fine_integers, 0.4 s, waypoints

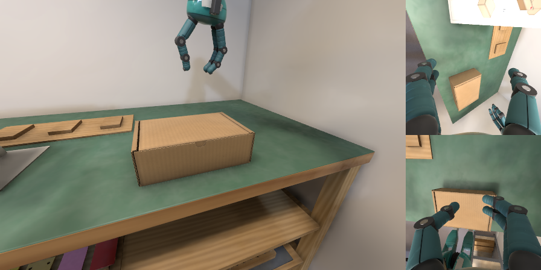R 601 -169 1052, 12 11 -99, 9 -99 -10, 42, tips 0 -35 146, 12 24 147, -12 25 147. L 453 171 1057, 56 -14 -82, 82 -3 57, 126, tips 0 75 145, 12 -74 146, -12 -74 146. Base. Head -20 25. Camera 195 -31 1060, 85 -31 -42, -34 -94 0
60126,-16901,105175,-30236,-1291,-1951,4224,0,-3484,14590,1152,2420,14685,-1152,2480,14688,45316,17056,105695,19015,17605,4485,12610,0,7521,14514,1152,-7433,14633,-1152,-7376,14645,0,0,0,-3436,4367

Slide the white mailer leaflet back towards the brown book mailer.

60144,-16830,105150,-30239,-1376,-1953,1201,0,-1859,14333,1152,1390,14436,-1151,1398,14439,46107,26839,106689,18617,17021,5434,12610,0,7577,14518,1152,-7402,14608,-1151,-7371,14643,3,-1,2,-3397,4367
